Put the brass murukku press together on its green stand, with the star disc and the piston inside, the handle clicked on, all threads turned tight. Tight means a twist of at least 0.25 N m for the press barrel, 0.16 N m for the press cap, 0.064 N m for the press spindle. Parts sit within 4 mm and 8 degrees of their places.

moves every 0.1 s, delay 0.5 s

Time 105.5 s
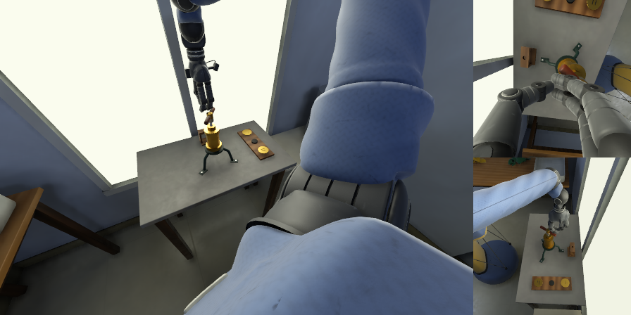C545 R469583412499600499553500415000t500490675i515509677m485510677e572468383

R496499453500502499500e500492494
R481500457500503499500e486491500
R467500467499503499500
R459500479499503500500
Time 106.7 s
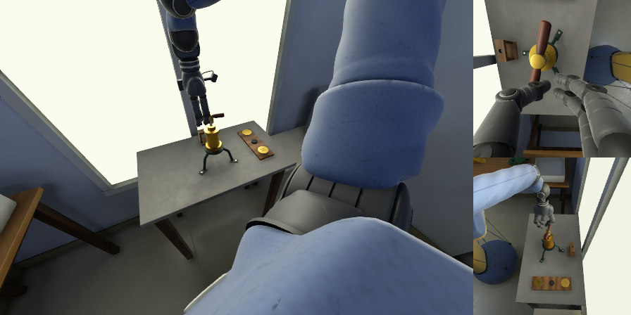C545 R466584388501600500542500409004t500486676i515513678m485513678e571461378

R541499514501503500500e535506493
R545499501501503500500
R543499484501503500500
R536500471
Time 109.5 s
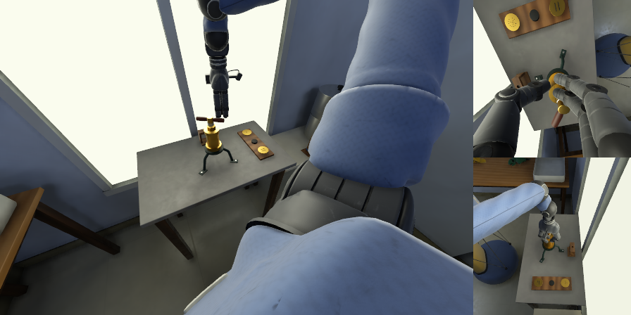C545 R487588404499600500514500401005t500485676i515513678m485512678e590473380

R467500495e472503514
R472500503i500499501e476502511
R478498507t500501501
R483498507
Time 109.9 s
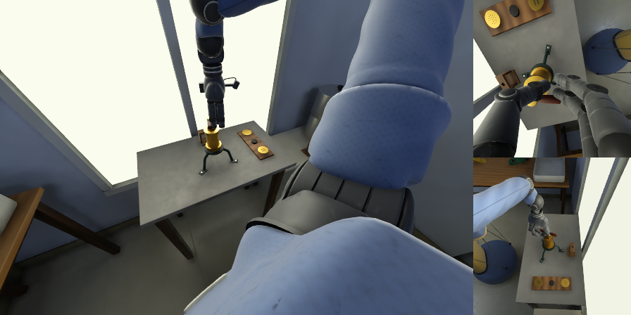C545 R482588387500600501509501400005t500485676i515513678m485512678e589470379

R487498507
R491499506t500498501
R494499505t500496501
R496500504
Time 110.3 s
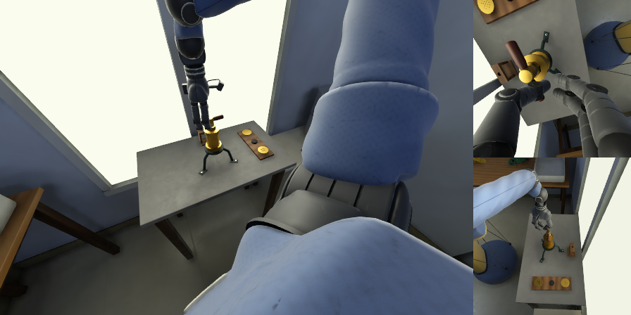C545 R470589386500600500507500400004t500486676i515513678m485513678e575467382

Rt500495502
Rt500493502
Rt500492503
Rt500491503
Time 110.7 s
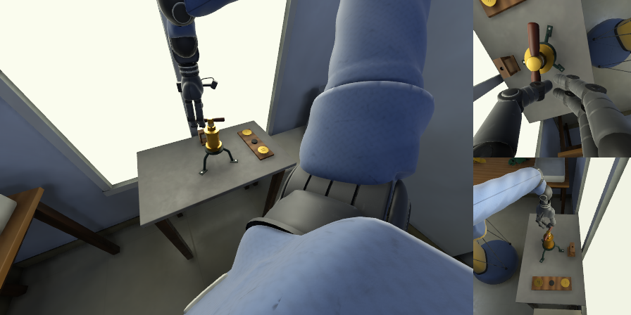C545 R465588389500600500507500400001t500489676i515512678m485513678e570466383

R500499499t500487503i500504500m500503500
R500496494t500476503i500512500m500512500
R500492488t500467502i500520500m500520500
R501482485t500461501i500525500m500525500
R502472483t500452497i500527500m500527500
R505459477t500454494i500525499m500524500
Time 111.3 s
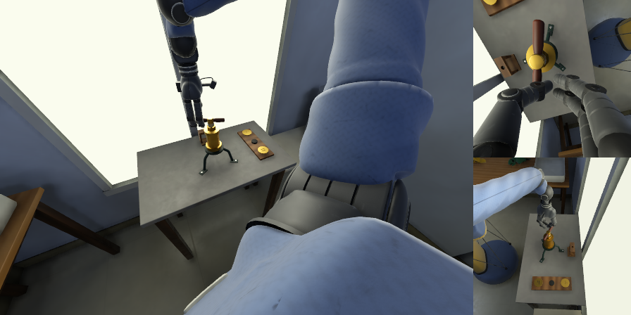C545 R464588390500600500507500400000t500490675i515512678m485513678e569466383

R507450469t500487499e518484478
R509450466t500508503e518485478
R509457469t500515504i500503500e516487479
R507469475e512490484
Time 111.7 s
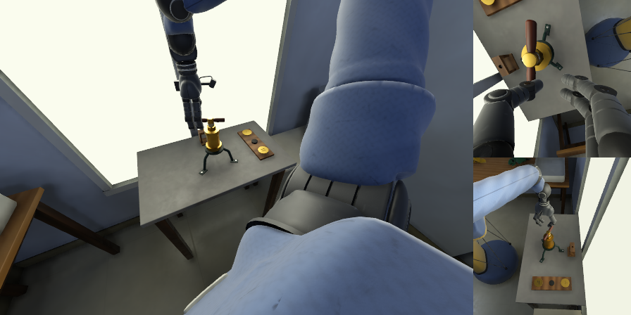C545 R464585386500600500508500400043t500465676i515531679m485531678e570464381

R505480480t500504500e507494490
R503487486t500502500e504497495
R502490490
R501494494
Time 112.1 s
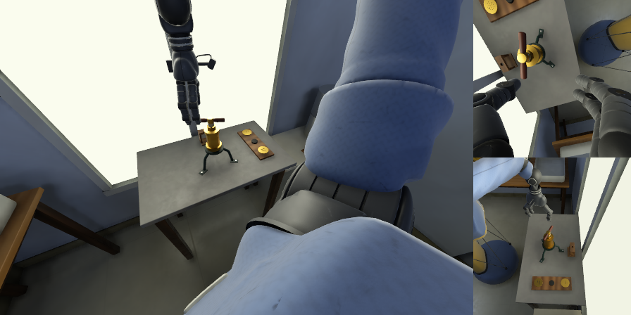C545 R467567375499600501507501400099t500433675i515555678m485554678e577457372

hold
hold
hold
hold
